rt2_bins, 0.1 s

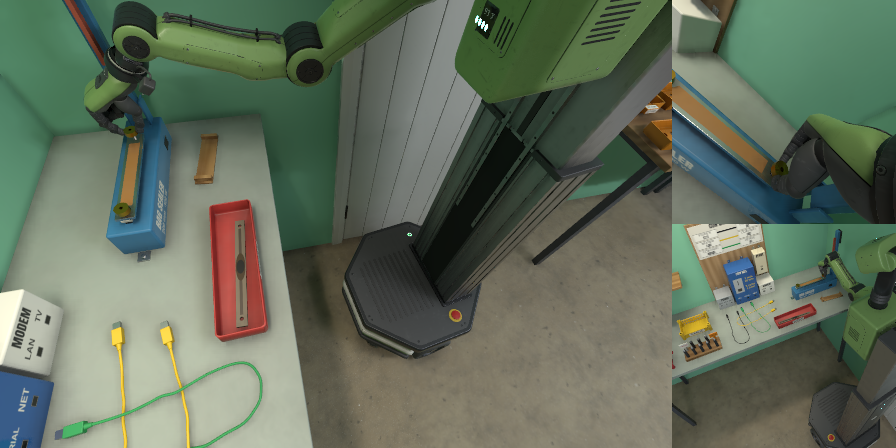R 712 -287 936, -1 -16 -99, 100 -9 0, 10, tips 15 28 124, 15 62 125, 7 45 63, -10 43 56. Base. Camera 506 366 1419, -22 -50 -84, -94 35 4

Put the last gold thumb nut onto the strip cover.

0 128 127 127 128 128 128 255 128 128 128 128 128 128 128 128 128 128 128 128 128 128 128
